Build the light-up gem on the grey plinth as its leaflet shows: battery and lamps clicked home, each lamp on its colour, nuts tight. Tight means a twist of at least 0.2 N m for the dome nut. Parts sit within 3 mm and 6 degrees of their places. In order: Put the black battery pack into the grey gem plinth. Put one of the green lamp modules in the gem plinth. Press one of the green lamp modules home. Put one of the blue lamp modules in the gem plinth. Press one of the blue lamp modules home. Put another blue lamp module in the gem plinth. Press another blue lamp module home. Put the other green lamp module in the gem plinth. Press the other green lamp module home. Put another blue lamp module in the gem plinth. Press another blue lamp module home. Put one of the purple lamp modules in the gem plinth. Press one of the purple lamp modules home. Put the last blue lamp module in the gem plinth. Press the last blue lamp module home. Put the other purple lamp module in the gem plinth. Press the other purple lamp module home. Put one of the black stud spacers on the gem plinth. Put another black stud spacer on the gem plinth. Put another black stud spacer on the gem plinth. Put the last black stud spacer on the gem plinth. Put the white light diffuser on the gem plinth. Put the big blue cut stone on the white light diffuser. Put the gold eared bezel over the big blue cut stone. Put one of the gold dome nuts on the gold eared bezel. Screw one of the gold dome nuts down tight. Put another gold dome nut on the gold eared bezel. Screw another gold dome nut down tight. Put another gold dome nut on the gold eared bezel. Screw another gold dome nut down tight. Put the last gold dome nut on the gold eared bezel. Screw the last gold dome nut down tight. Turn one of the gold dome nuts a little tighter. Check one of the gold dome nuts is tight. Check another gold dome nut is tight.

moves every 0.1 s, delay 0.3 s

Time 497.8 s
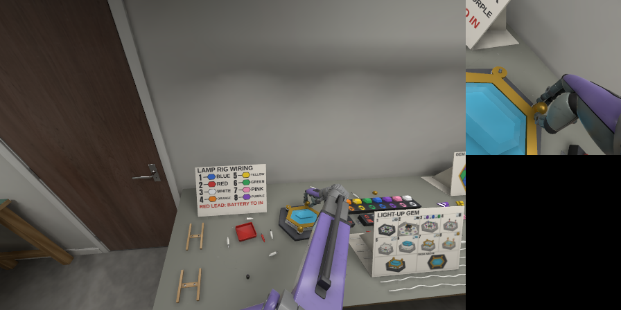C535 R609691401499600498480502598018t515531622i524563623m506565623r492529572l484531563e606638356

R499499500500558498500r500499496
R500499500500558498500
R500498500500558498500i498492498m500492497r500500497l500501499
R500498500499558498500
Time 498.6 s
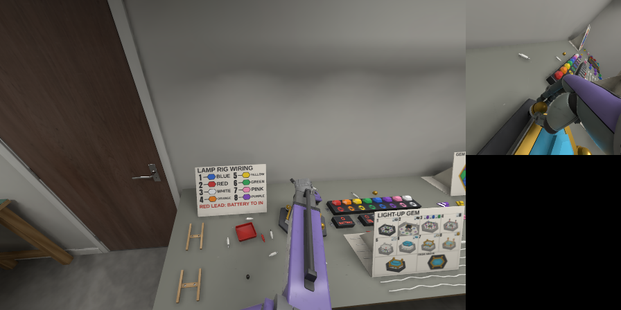C535 R609692401499600500597501524017t515532621i524563623m506565622r492528565l483531557e576638365

R500498499498558500500
R500498499498558500500
R500498499499554500500
R500498499499537500500
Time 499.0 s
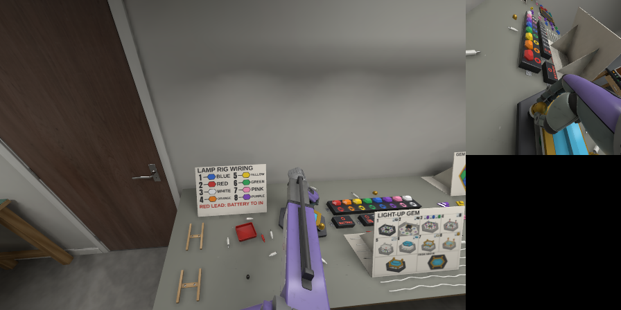C535 R609692401500600501587500450017t515531622i524563623m506564622r492529564l483531556e575638384

hold
R500498498499504501500
hold
hold
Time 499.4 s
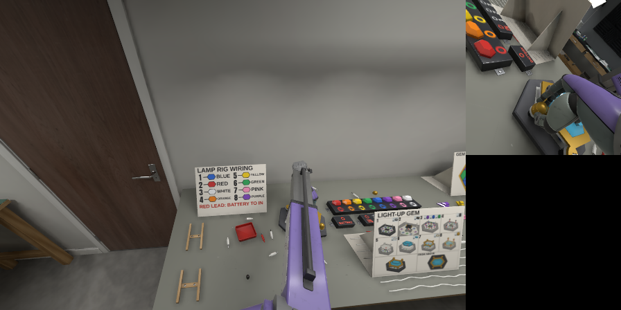C535 R609692401501600500543500410017t515531622i524563622m506564622r492529564l483531556e584639400

R499498499499497500500t501507498i499497500m500497499
R499498499500491500500t500501500i500501500m500501500r500500501
R499498499500474500500t500499500r500500501
R500499498500456500500i500501500m500501500r500500499
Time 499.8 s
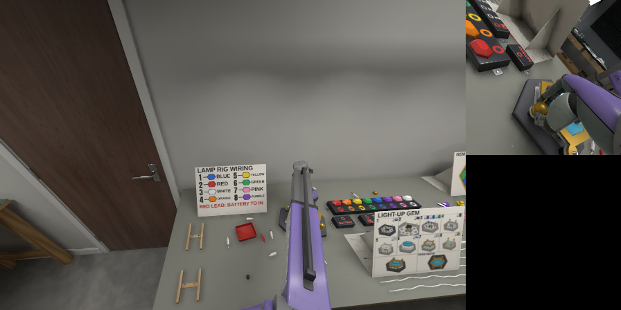C535 R609692401500600500542500409017t515531622i524562622m506564622r492529564l483531556e586639401

R500499498500445500500t499499500m500501500r500500499
R499499499500443500500i500501500m500502500
R499499499500442500500t500498500i500504500m500502500
R499499499501441500500m500502500
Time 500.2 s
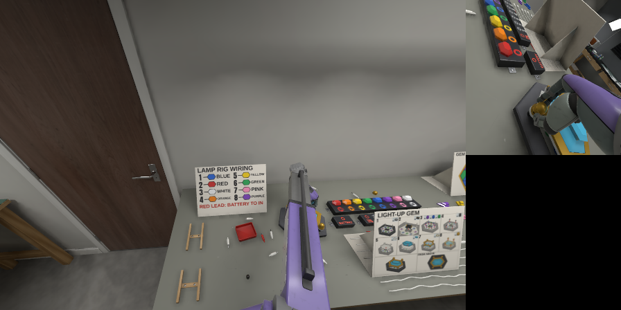C535 R609691401500600500574500432022t515528622i524565623m506565622r492529565l483531556e580639395

R500498499501442500500i500501499
R500498499501442499500i500500499m500501500r500500503l500499504
R500499499501441499500t500499500i500501500m500501500r499501507l499500508
R500499499502441500500r499501505l499500506
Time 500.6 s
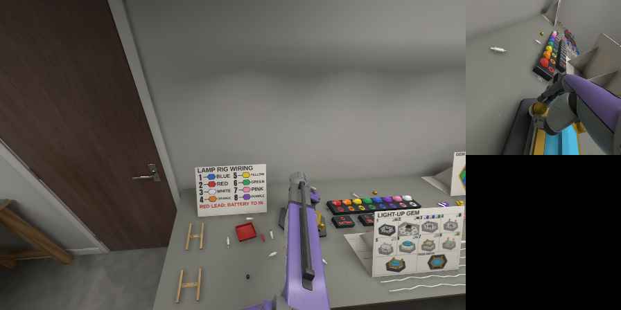C535 R609692401499600499600501493026t515527622i524568623m506568622r493529565l483531556e574638376

R501498499502442501500m500501500r499500503l499501509
R502498499502443500500r500501503l500501506
R502499500501442500500r500501503l500501506
R501499500501442500500r500501503l500502504
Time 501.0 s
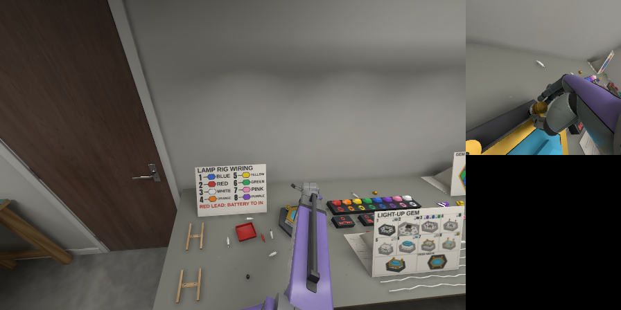C535 R609692401500600498570502571028t515526622i524569623m506569623r492529571l482531563e580638358

R501499501501441501500i500501500r500501503l501501502
R500498500501441502500r500501503l501501502
R500499501501442502500
R500499500501442502500
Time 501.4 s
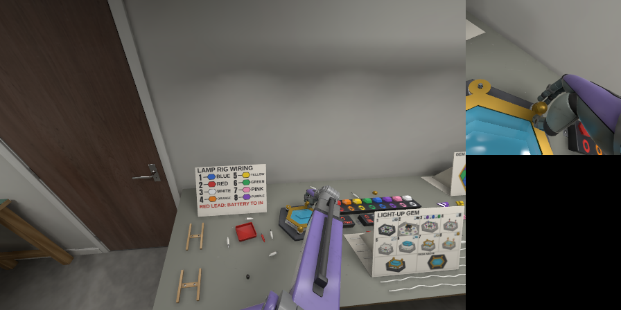C535 R609692400501600498502502600028t515526622i524569623m506569623r492531575l481532569e595638353

R501499500500442501500
R501498500500445501500
R500498501499463501500
R500499501499483501500
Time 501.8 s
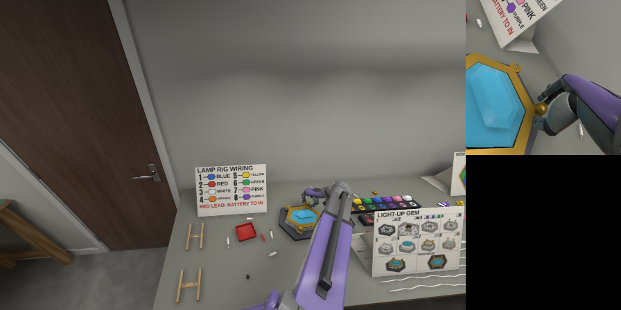C535 R609692400501600500432501573029t515526622i524570623m506569623r492531578l482532570e613638361

R500499500499496501500
hold
hold
Rt500504500i500496500m500497500
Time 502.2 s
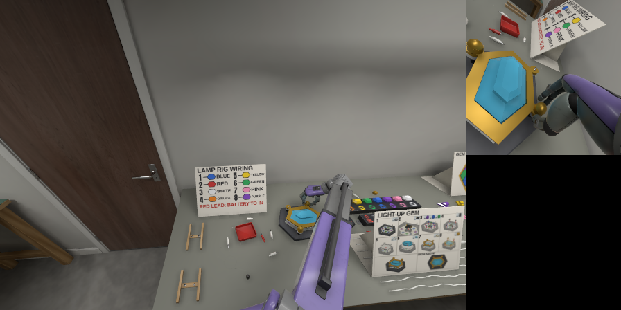C535 R609691401501600500408501539029t515526622i524570623m506569623r492531578l482532570e621638374

R499500499500501500500t500505500i500494500m500494500
Rt500505500m500496500
Rt500505500i500494499m500496500
R500499500500502500500t500502499i499498500m500499500
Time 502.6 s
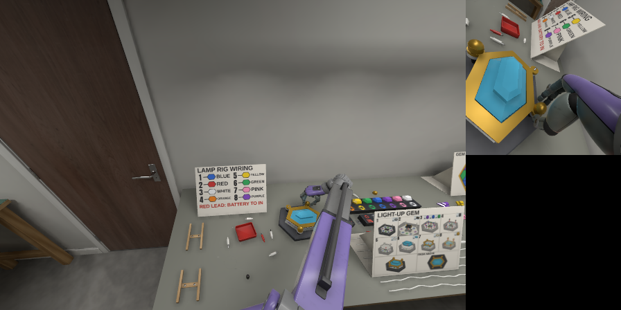C535 R609691401500600499408500539026t515527622i524568623m506568623r492531578l482532570e621638374

R500499500500508500500t501508497i499496499m500496498r500499497l501500499
R500499500500525500500t501513495i499494499m500494497r500499496l501499496
R500499499500543500500t501515495i499493498m500493497r500499496l502499496
R499499499501554499500i499492498r500499496l502499496
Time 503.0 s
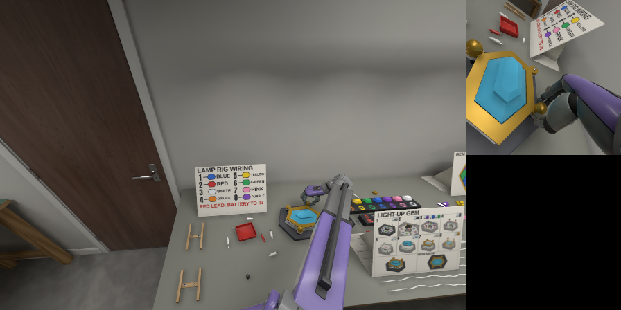C535 R609691401500600499409500541020t515529622i524563623m506565623r492531578l482532570e621638374

R499499499501557499500m499492497r500499496l502499496
R499499499501557499500m499492498r500499496l501499496
R500499500500558499500t503514496r500499496l501499496
R500499500500558499500r500499496l500500497
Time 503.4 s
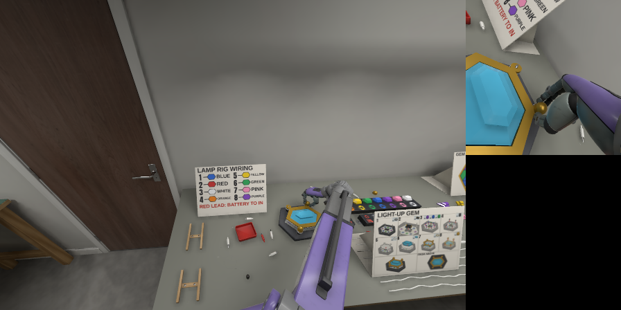C535 R609691401500600499445501583017t514531621i524562623m507565622r492530574l483531565e614638363

R500499500500558498500r500499496l500500497
R499499499501557498500r500499496
R499499500500557498500r500499496l500501498
R499499500500558499500
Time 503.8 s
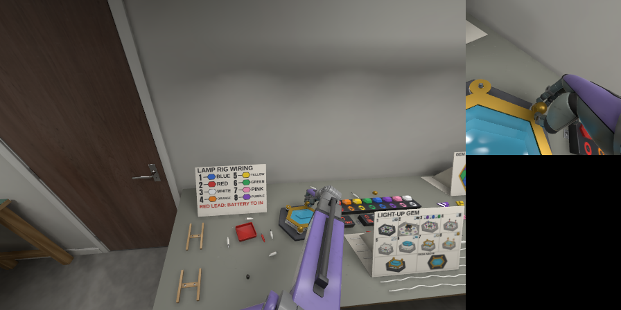C535 R609691401499600498519502598017t515532622i525563623m506564623r492529569l484530560e597638353

R500499500500558498500
R500499500500558498500r499501498l501500499
R500499500499558498500
R501499500499558499500
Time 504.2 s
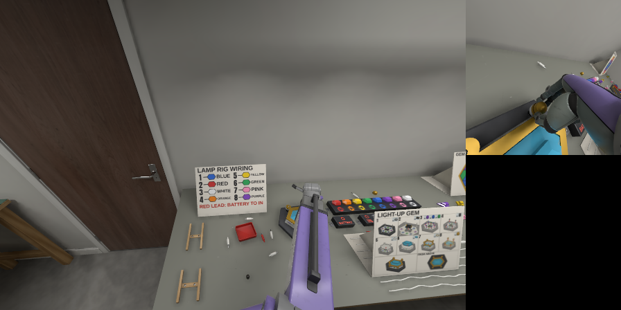C535 R609691401498600500581502558016t515532622i525563623m506564623r492528566l483531558e581638357

R501499500498558499500i497491498r500500498
R501499500498559500500
R500499499498558500500
R500499499499558500500
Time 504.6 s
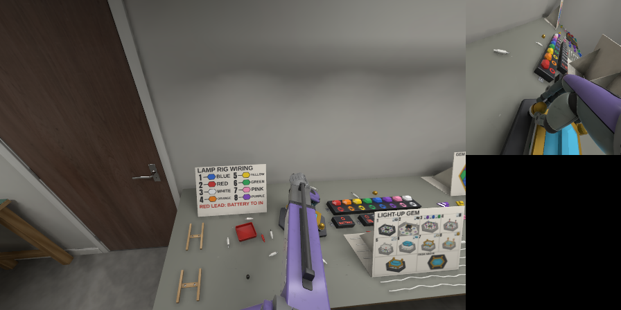C535 R609691401500600501599501486016t515532622i525563623m506564623r492529565l483531557e573638374

R500499499499554500500
R500498499498536500500
R500498499498516501500
R500499499499504501500
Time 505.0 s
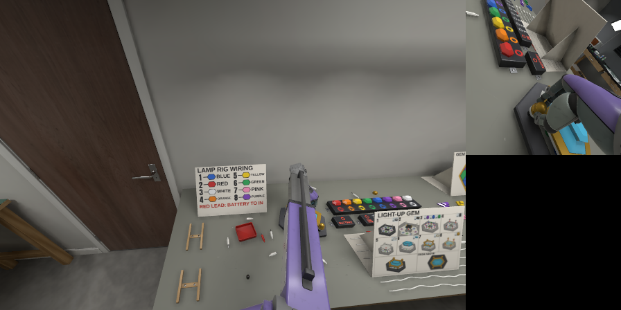C535 R609691401501600501561500421017t515531622i524563623m505563623r492528564l483531556e579639394

hold
hold
R500499499500497500500t501507498i499496499m500497499r500500499
R500499498500491500500t500501500i500501500m500501500r500500499
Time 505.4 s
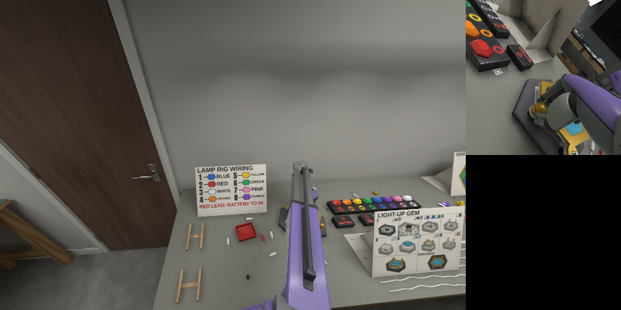C535 R609691401500600500542500409017t515531622i524563623m505563623r492528564l483531556e586639401

R500499498500474500500t500499500r499500500
R500499499500457500500m500501500r499500500
R499499499500445500500t500500499i500501500m500501500r500500499
R499498499500442500500t499500500r500500499
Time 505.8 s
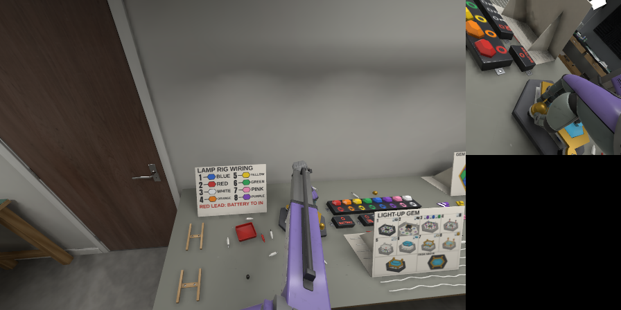C535 R609691401500600500549500413019t515530622i524564623m505564623r492528564l483531556e585639400

R499498499500441500500t499496500i500505500m500505500r500500501l500500501
R500499499501442500500i500505500m500504500r500501506l499500505
R500499499501442499500t500497500i500504500m501503500l500499507
R500499499502442500500i500501500r499503507l500501509
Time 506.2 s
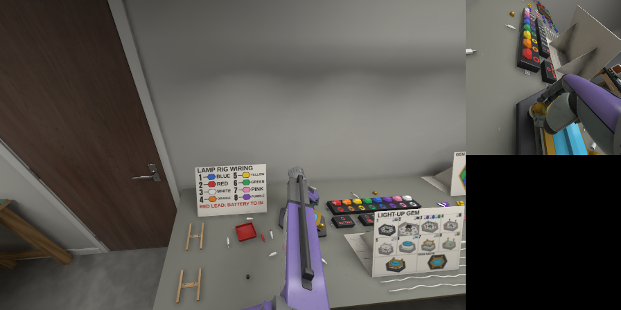C535 R609691401499600499594500465022t515528622i524566623m505566623r492528564l483531556e576638387

R500498499502442500500r499502508
R500498499502442500500l500501504
R500498499502442500500r500501503l500501502
R501499499501443500500r500500502l500501504
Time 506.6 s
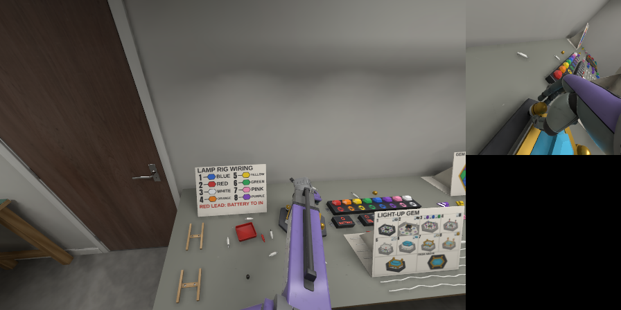C535 R609692401499600498592502540029t515525622i524570623m506569623r492530572l483530564e575638367

R502499499501443500500r500500501
R502499500501443501500l500501503
R501498500501442502500
R501498500501441502500
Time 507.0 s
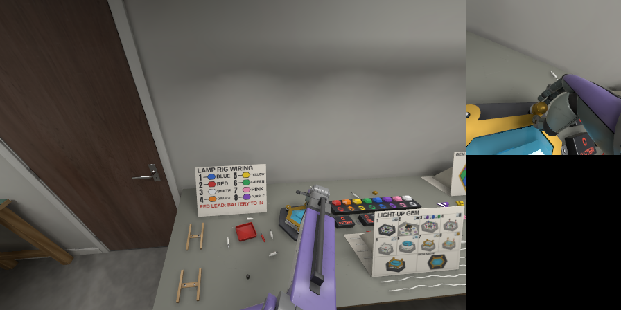C535 R609692401500600498539502592029t515525622i524570623m506569623r491531578l482532568e587638354

R500498500501441502500
R500499500501442502500
R501499501500442502500
R501499501500446501500
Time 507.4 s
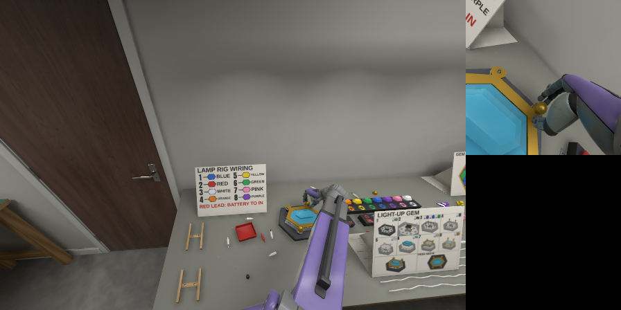C535 R609691401501600498473502596029t515525622i524570623m506569623r491531578l482532570e605638356

R500499501500463501500
hold
R500499499499496501500
hold
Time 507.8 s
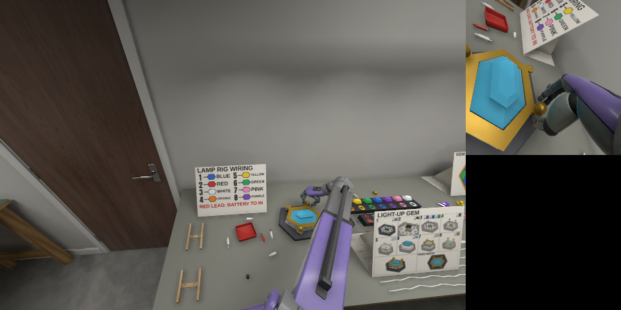C535 R609691401501600500411501546029t515525622i524570623m506569623r491531578l482532570e619638370

hold
R499499500500501500500t500504500i500496500m500496500
Rt500506500i500495500m500495500
R499499499500501500500i500494500m500495500
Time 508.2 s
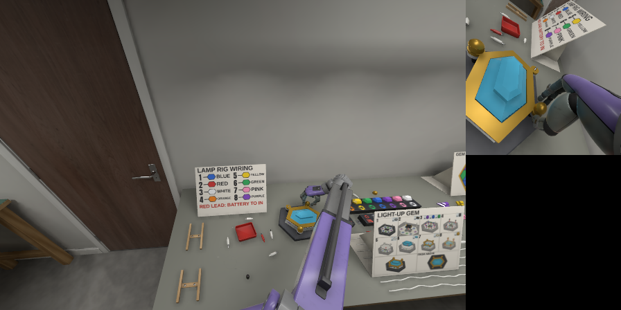C535 R609691401500600499408500539029t515525622i524570623m506569623r491531578l482532570e621639374

R500499499500501500500t500505500i500494500m500495500
R500499499500503500500t500503499i500498500m500498500
R500499500500507500500t501509497i499497499m500495498r500500497l500500499
R500500500500524500500t502514494i499494498m500493496r500499496l501499496
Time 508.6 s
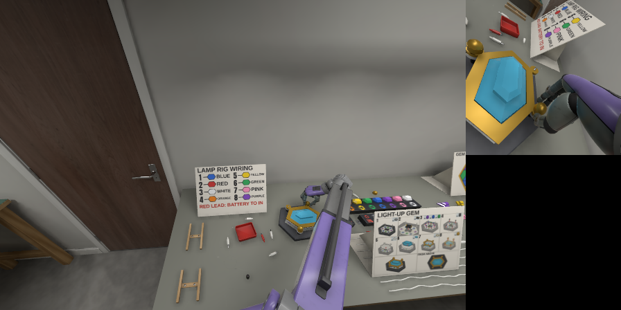C535 R609691401500600499408500540021t515529623i524564623m506565623r491531578l482532570e621638374

R500499499500543500500t502515494i498493498m500492496r500499496
R499499499501555499500t501512496i499494499m500494498r500499496l502499496
R499498499501557499500t501513496i498493499m499494498r500499496l501500496
R499498499501558499500m499493497r500499496l501500496
